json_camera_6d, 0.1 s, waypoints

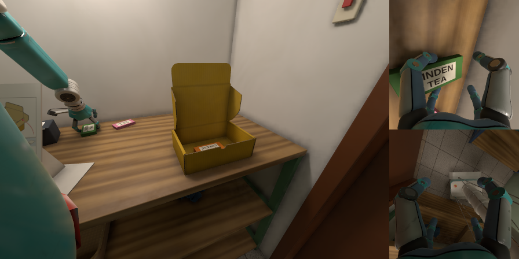R 314 200 -37, -3 94 35, -100 -2 -3, 109, tips 0 -61 123, 61 0 123, 0 61 123, -62 0 123. L -540 -33 655, -30 52 80, -92 -39 -9, 90, tips 0 53 124, 48 0 123, 0 -50 124, -49 0 123. Base. Head 43 27. Camera 1155, 0 -89 -46
{"right": {"position": [0.314, 0.200, -0.037], "rotation": [0.023, 0.354, -0.935, -0.999, -0.016, -0.031], "gripper": 0.109, "thumb": [0.000, -0.061, 0.123], "index": [0.061, 0.000, 0.123], "middle": [0.000, 0.061, 0.123], "ring": [-0.062, 0.000, 0.123]}, "left": {"position": [-0.540, -0.033, 0.655], "rotation": [-0.267, 0.756, -0.598, -0.915, -0.393, -0.089], "gripper": 0.090, "thumb": [0.000, 0.053, 0.124], "index": [0.048, 0.000, 0.123], "middle": [0.000, -0.050, 0.124], "ring": [-0.049, 0.000, 0.123]}, "base": [0.000, 0.000, 0.000], "head": [0.753, 0.477]}

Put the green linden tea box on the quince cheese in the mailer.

{"right": {"position": [0.314, 0.199, -0.036], "rotation": [0.029, 0.358, -0.933, -0.999, -0.018, -0.038], "gripper": 0.109, "thumb": [0.000, -0.061, 0.123], "index": [0.061, 0.000, 0.123], "middle": [0.000, 0.062, 0.123], "ring": [-0.061, 0.000, 0.124]}, "left": {"position": [-0.539, -0.032, 0.655], "rotation": [-0.262, 0.755, -0.601, -0.917, -0.389, -0.090], "gripper": 0.093, "thumb": [0.000, 0.054, 0.123], "index": [0.054, 0.000, 0.123], "middle": [0.000, -0.053, 0.124], "ring": [-0.053, 0.000, 0.123]}, "base": [-0.001, 0.000, 0.001], "head": [0.750, 0.477]}
